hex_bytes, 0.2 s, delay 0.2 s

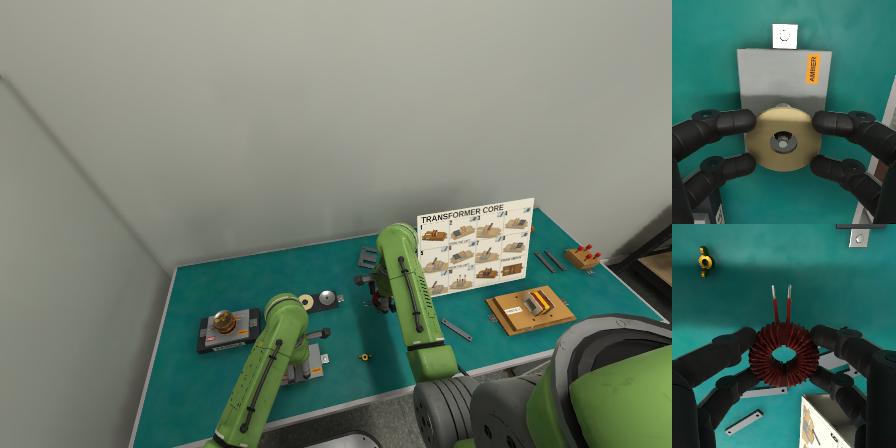R 133 687 364, -1 100 0, -23 0 97, 39, tips 18 -27 146, 18 28 146, -18 28 146, -18 -28 146. L -103 762 230, 0 100 0, 21 0 -98, 37, tips 19 26 130, 18 -27 130, -18 -29 130, -18 28 130. Base. Head -12 46. Camera 829, 0 72 69, 100 0 0

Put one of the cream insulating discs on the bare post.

800800800800800800CEE8008008008008008008008008008008008008097FF8E4800800800BD6800800800800800800800800800800800800800800800800800
